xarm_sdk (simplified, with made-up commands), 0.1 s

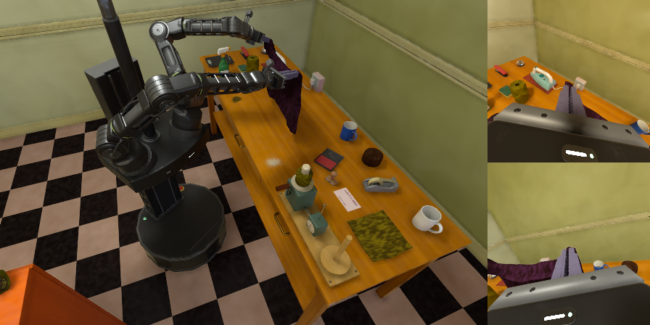R 410 524 1224, 30 94 -15, 95 -31 0, 4. L 111 730 1224, 10 87 -47, 99 -12 -1, 5. Camera 908 -446 1823, -42 52 -74, 78 63 0
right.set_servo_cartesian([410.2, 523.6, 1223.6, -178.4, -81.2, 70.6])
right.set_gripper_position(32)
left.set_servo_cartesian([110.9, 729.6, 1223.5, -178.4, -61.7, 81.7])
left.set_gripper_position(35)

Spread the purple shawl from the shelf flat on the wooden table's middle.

right.set_servo_cartesian([375.7, 464.1, 1227.4, -179.5, -75.2, 73.6])
right.set_gripper_position(0)
left.set_servo_cartesian([75.7, 671.9, 1226.5, -178.6, -64.2, 80.4])
left.set_gripper_position(0)
